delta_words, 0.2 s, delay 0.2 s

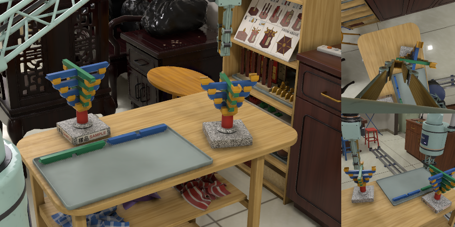R 186 605 1821, 0 100 0, 17 0 -99, 27. Base. Camera 923, 0 43 90, 100 1 0

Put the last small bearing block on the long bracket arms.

R left 2 down 27 close 27 B500500500
